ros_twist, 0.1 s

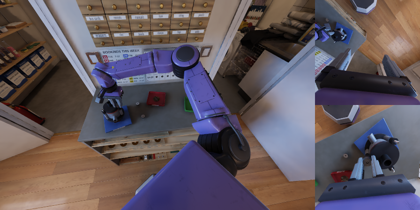R 556 -124 161, 0 0 -100, 69 73 0, 24. L 540 170 484, 0 0 -100, 0 100 0, 94. Base. Head -40 50. Camera 109 -50 629, 49 -41 -77, -64 -77 0

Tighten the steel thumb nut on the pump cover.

right_twist: {linear: {x: 0.004, y: 0.005, z: 0.000}, angular: {x: 0.00, y: 0.00, z: -2.23}}
right_gripper: {position: 0.000}
left_twist: {linear: {x: 0.000, y: 0.000, z: 0.000}, angular: {x: 0.00, y: 0.00, z: 0.00}}
left_gripper: {position: 0.094}
cmd_vel: {linear: {x: 0.000, y: 0.000}, angular: {z: 0.00}}
head: {pan: 0.00, tilt: 0.00}
